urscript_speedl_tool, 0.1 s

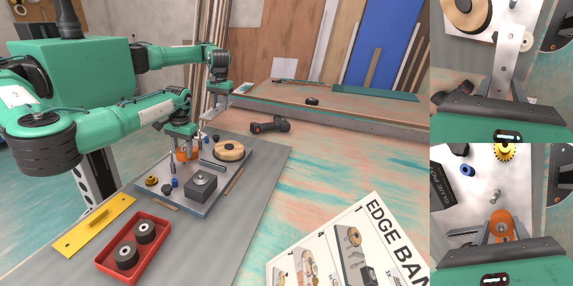R -121 426 650, 0 100 0, -88 0 48, 51. L 19 350 908, 0 100 0, -88 0 48, 43. Base. Camera 1317, 0 51 86, 100 1 0

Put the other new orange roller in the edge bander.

speedl(in_tool([0.001, 0.003, 0.073, 0.00, 0.00, 0.00]), a=5) # right
rq_move(159) # right
speedl(in_tool([0.000, 0.000, 0.000, 0.00, 0.00, 0.00]), a=5) # left
rq_move(177) # left
set_base([0.000, 0.000, 0.00])
